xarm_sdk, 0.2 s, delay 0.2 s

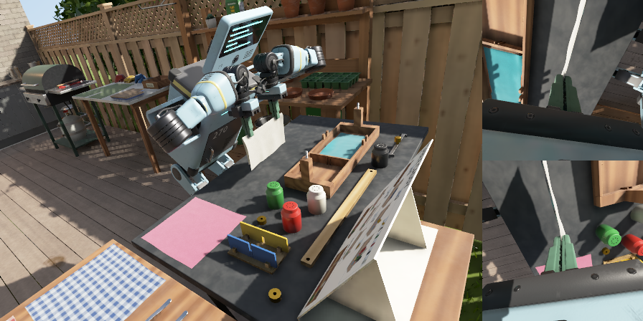R 370 -152 1001, 10 0 -100, 100 0 10, 2. L 373 22 1002, 8 0 -100, -100 0 -8, 2. Base. Camera 1028 -910 1425, -61 64 -47, 77 62 -17
right.set_servo_cartesian([369.7, -151.8, 1001.1, 174.4, 0.2, 90.0])
right.set_gripper_position(14)
left.set_servo_cartesian([372.8, 21.9, 1002.0, -175.2, 0.0, -89.8])
left.set_gripper_position(15)
base.move(0.0, 0.0, 0.0)

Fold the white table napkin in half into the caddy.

right.set_servo_cartesian([369.6, -152.3, 1000.9, 174.3, 0.3, 90.0])
right.set_gripper_position(9)
left.set_servo_cartesian([372.7, 21.8, 1002.1, -175.2, 0.0, -89.8])
left.set_gripper_position(34)
base.move(0.0, 56.7, -0.2)
